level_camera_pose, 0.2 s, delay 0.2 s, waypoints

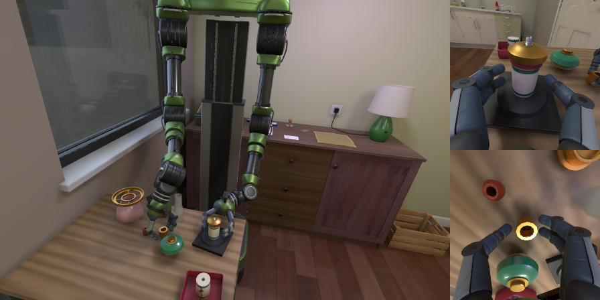R -197 634 637, 4 100 6, 65 -7 76, 44, tips 0 -31 146, 12 30 147, -12 30 146. L -3 611 636, -32 17 -93, -95 0 32, 64, tips 0 41 146, 12 -40 147, -12 -40 147. Base. Camera 1420, 2 41 91, 100 -6 0
R451659409504600506565493576044t500500500i500500500m500500500 L499653409468517407405500532064t500500500i500500500m500500500 B500500500

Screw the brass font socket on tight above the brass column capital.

R451659409505600506564493576028t500509500i500492500m500492500 Li500499500 B500499500
